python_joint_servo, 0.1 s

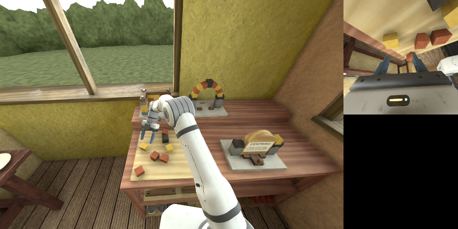R joints -32 54 73 28 81 -138, 494 394 116, -58 18 -79, -35 -94 4, 65. Torso joints 531. Base. Head 8 39. Camera 8 162 753, 77 10 -63, 13 -99 0
arm.servo_j([-0.560, 0.945, 1.269, 0.489, 1.411, -2.417])
arm.gripper.move(0.065)
torso.move(0.531)
base.move(0.000, 0.000, 0.000)
head.move(0.134, 0.687)

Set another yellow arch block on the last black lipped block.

arm.servo_j([-0.584, 1.023, 1.184, 0.528, 1.435, -2.459])
